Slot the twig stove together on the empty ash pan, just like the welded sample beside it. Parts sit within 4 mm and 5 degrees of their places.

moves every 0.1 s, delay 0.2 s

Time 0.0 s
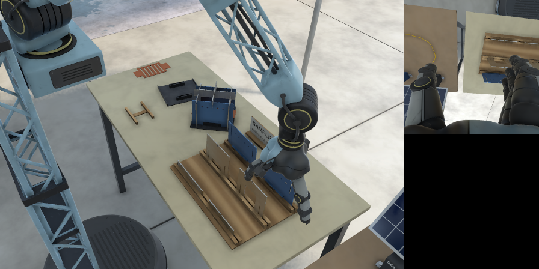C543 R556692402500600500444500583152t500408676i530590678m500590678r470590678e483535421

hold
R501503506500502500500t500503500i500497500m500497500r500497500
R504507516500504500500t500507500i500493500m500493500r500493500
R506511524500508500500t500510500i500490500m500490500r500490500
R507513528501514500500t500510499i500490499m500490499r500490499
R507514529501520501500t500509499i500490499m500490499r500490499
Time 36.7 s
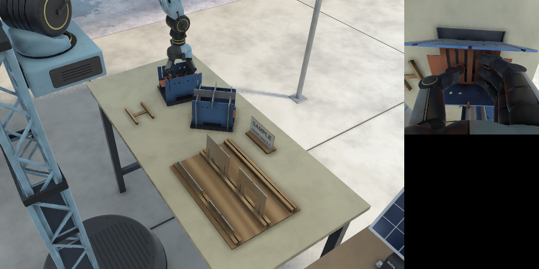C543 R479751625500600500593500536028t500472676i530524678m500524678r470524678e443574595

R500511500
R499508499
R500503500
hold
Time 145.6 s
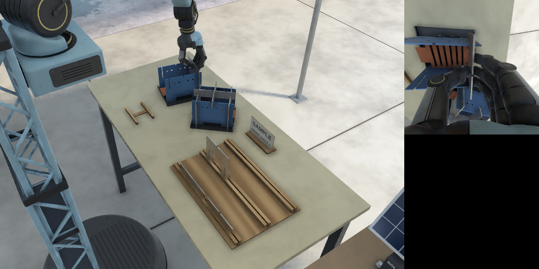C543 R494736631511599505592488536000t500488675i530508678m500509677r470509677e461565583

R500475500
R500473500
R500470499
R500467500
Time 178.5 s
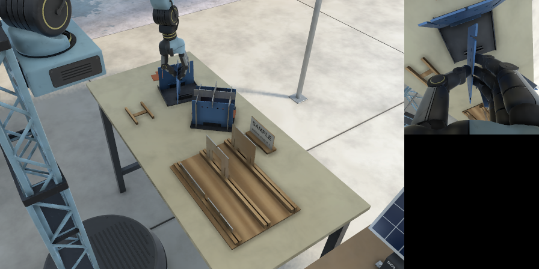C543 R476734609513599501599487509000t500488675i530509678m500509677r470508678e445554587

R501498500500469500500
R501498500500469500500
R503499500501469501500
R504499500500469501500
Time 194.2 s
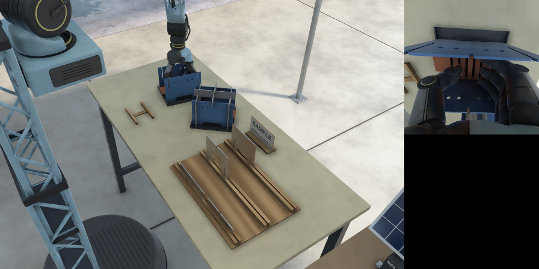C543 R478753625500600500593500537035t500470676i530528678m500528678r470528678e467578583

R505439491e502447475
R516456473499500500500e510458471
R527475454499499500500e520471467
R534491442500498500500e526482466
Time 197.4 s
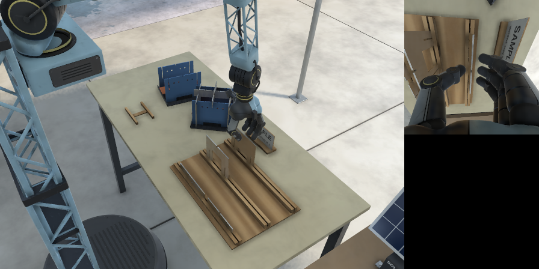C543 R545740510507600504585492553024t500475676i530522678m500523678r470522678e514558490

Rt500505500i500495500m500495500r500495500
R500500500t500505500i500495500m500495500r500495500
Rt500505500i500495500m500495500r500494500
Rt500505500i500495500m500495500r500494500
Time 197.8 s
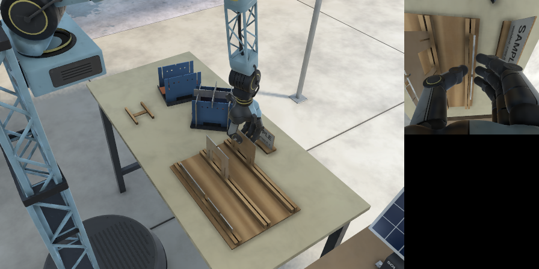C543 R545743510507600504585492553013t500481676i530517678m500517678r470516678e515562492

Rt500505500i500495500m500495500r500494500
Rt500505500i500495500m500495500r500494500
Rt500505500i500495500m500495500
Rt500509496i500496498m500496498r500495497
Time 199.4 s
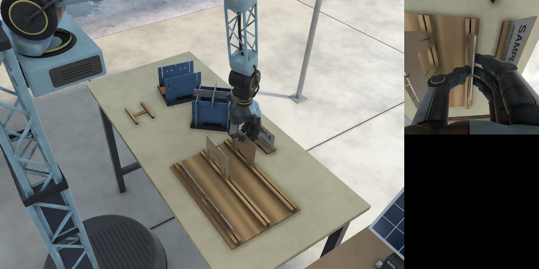C543 R545743510507600504585492553000t500489675i530509678m500509677r470509678e515562492

R499489500
R499478501
R499465501e490471486
R498455504e485462483
R496446511500501500500e480456487
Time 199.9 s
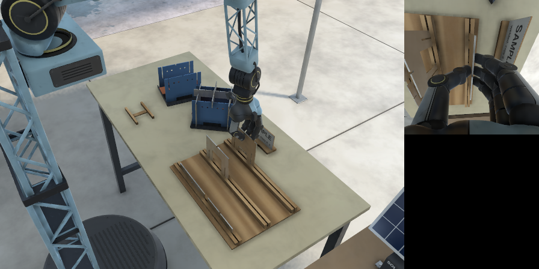C543 R545739510507600504585492553000t500489675i530509678m500509677r470509678e514558491

R492443519
R487446530500502500500
R483453539500502501500
R480463548500503501500
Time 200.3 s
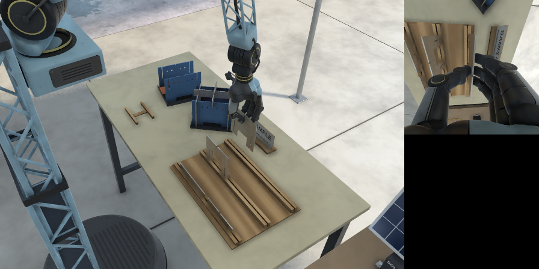C543 R543718514508600504585491552000t500489675i530509678m500509677r470509678e506541487

R479470552500503500500
R477477555500502500500
R476481556500502500500e482487535
R475486556501503500500e483492536
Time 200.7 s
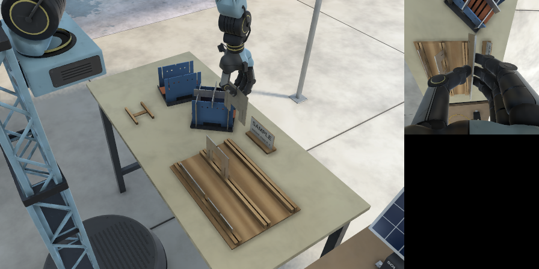C543 R535702533508600504587491548000t500489675i530509678m500509677r470509678e495527499

R476489557501503500500
R475493558
R475495559500502500500
R476498558501503500500
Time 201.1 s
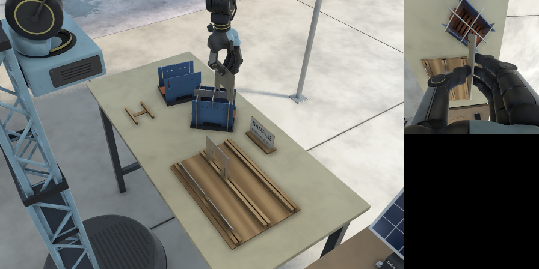C543 R525695557509600504589490545000t500489675i530509678m500509677r470509678e487522515

R476500558501503499500
R476501557500502499500e482508541
R475502558500502499500e483510538
R476504558501502499500e483513538
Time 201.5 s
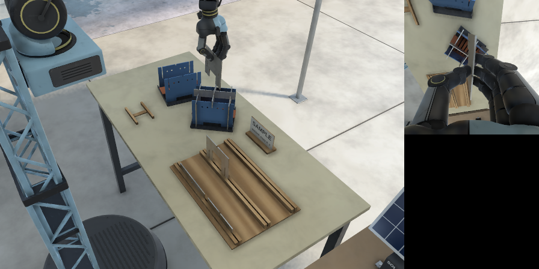C543 R515695582509599504591490541000t500489675i530509678m500509677r470509678e479524534

R476506557501502500500
R476508557501502500500
R476511556501502499500
R478515550i500485493
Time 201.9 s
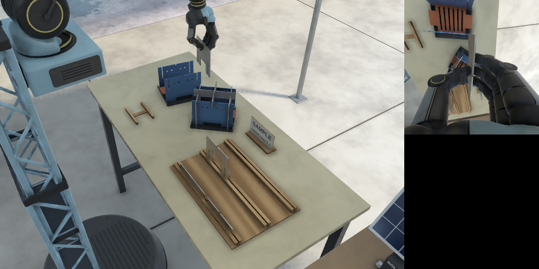C543 R504697607510599504592489538000t500489675i530509678m500509677r470509678e472529550

R481517542
R489519527
R495518512
R499511502
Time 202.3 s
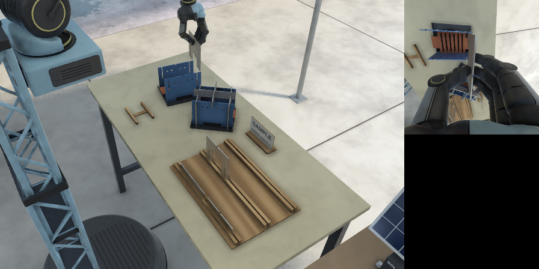C543 R495704628511599504592489537000t500489675i530509678m500509677r470509678e465539565

hold
R501498499500501500500
hold
hold
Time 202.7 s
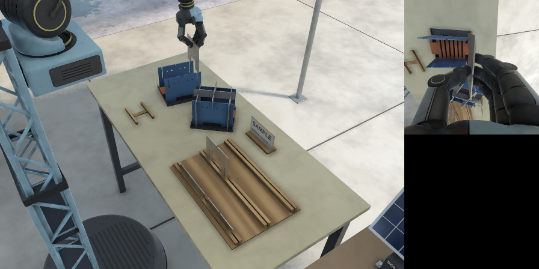C543 R494709632511599504592488537000t500489675i530509678m500509677r470509678e465543569

hold
hold
R499499498
R498501498501499499500
R498503498
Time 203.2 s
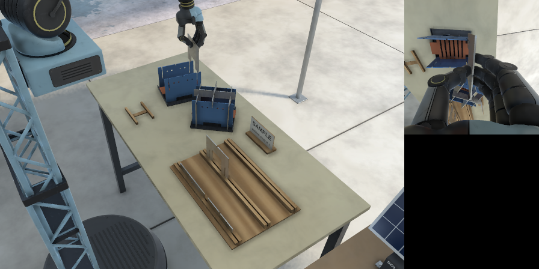C543 R494709632511599504593489536000t500489675i530509678m500509677r470509678e465544569

R498504498501499499500
R499505498
R500505499
R500503500
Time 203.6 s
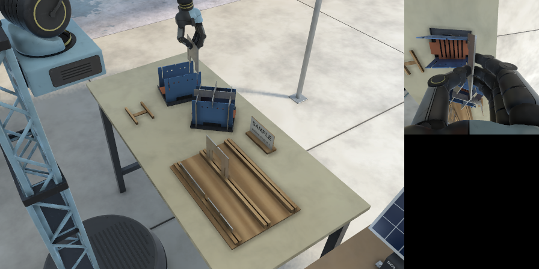C543 R493711631512599505592487537000t500489675i530509678m500509677r470509678e463544570

hold
hold
R500499499
hold
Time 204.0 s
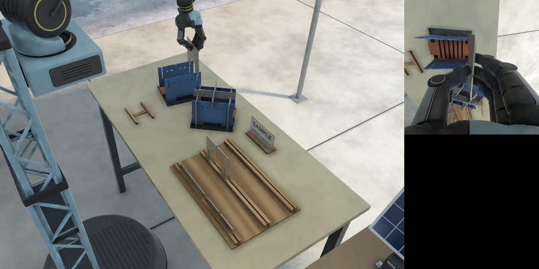C543 R493713631512599506592487537000t500489675i530509678m500509677r470509678e463545571

hold
R500507500499501500500
R500516500e503515507
R500525500e503520510
R500527500e502522511
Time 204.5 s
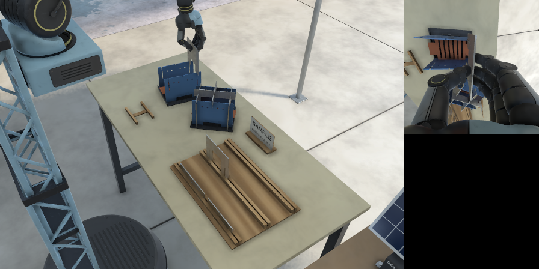C543 R493714631512599505592487537000t500489675i530509678m500509677r470509678e463546572

R499522499e501518509
R500514500e500512506
R500508500e499508505
R500508499e499507504
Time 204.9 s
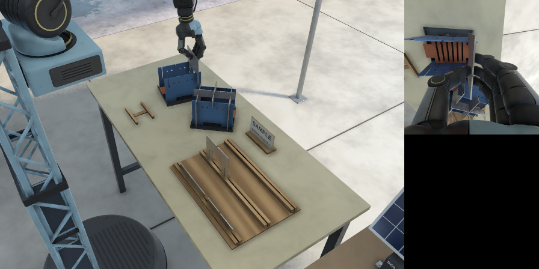C543 R493725631512599504592487536000t500489675i530509678m500509677r470509678e465555576

R500512499e500511505
R499518499e501516507
R499524500e501521509
R500527500e501524509
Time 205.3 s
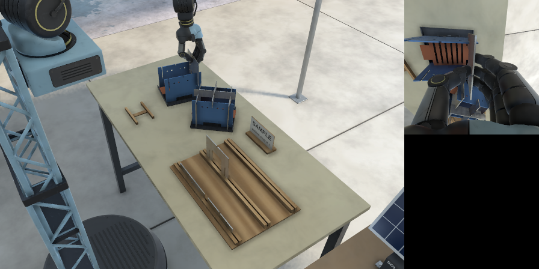C543 R494730631512599504592487536000t500489675i530509678m500509677r470509678e465559578

R500522499e500521508
R500514500e499513505
R500509500e499509504
R500507499e500506502
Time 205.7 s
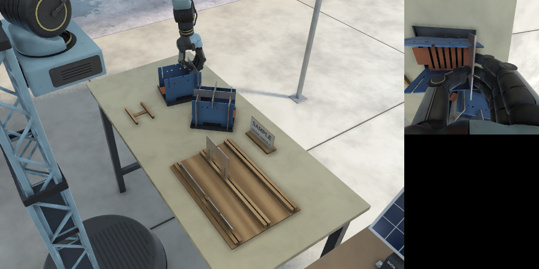C543 R493741631512599504592487536000t500489675i530509678m500509677r470509678e465568581

R500503500e499503502
Re499501501
hold
hold
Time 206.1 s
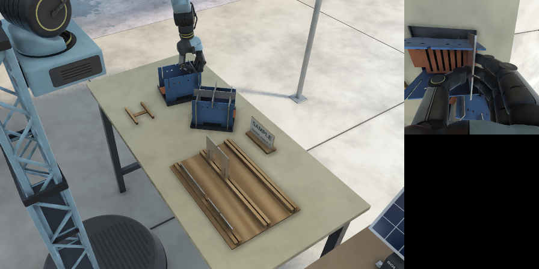C543 R494744631512599505592487536000t500489675i530509678m500509677r470509678e465571582

Rt500518491i500488494m500491496r500488495
Rt500506498i500496499m500497499r500496499
Rt500499500i500501500m500501500r500501500
hold
R500500500i500501500m500501500
R500498500t500500499r500501500
R500490499t500497500i500503500m500503500r500503500
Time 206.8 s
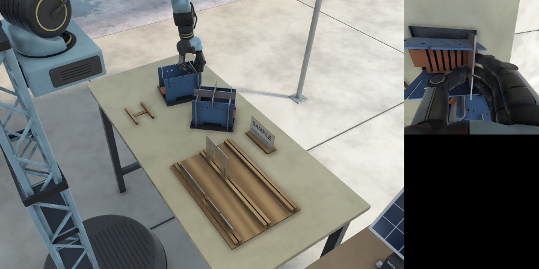C543 R493744631512599505592487536001t500487676i530511678m500511678r470510678e465571582

R500479498t500493500i500508500m500507500r500509500
R502465492t500488500i500511500m500510500r500511500
R504457483t500490500i500510500m500509500r500509500
R507461465500499500500t500494500i500506500m500506500e508458474
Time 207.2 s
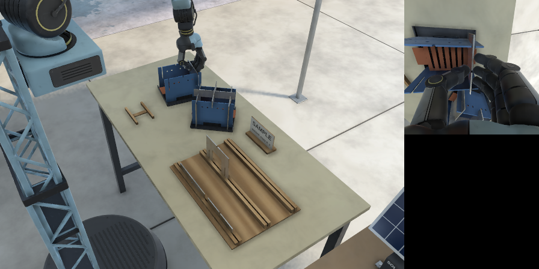C543 R493738630512599505592487536009t500483675i530516678m500515678r470516678e465567581

R510471449499498501500i500502500
R512480441499498501500
R512484439499498501500
R511488438499497501500
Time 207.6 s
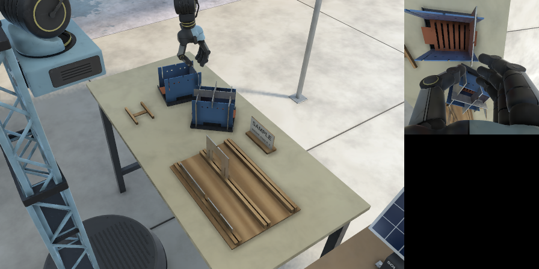C543 R497723614512599505591487538024t500475675i530523678m500522678r470522678e467550571

R512491438499497502500
R513494437499498502500
R513496437499498501500
R512497438499497501500
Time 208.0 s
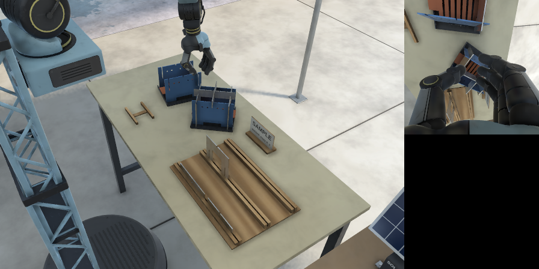C543 R502718588511599505590488542024t500475675i530523678m500523678r470523678e472539559

R511499438499497501500
R512500437500498501500
R513501436500498501500
R512502437499498501500
